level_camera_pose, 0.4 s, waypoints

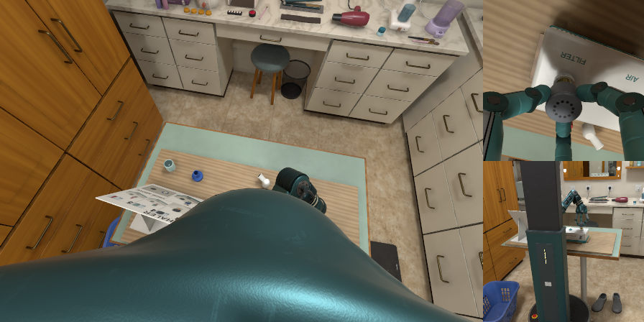R 192 733 167, 0 100 0, -92 0 40, 33, tips 0 -25 152, 21 12 152, -21 12 151. Base. Head 9 63. Camera 894, 0 89 46, 100 0 0
R548683292500600500408500540033t500500500i500500500m500500500 B500500500 E500500

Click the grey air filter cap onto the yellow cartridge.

R548686292500600500408500540018t500524488i471483481m529483482
